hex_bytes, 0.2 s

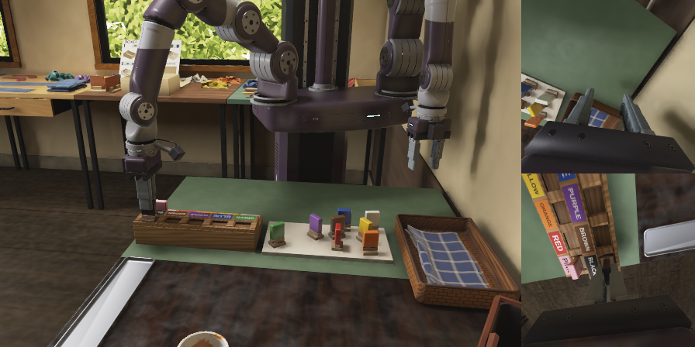R -265 426 918, 0 100 -1, -14 -1 -99, 12. L 423 379 1053, 0 100 0, 99 0 16, 50. Base. Camera 525, 0 36 93, 100 0 0

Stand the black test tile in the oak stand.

8077FF82B800800800E8580080080080080080077B800800800
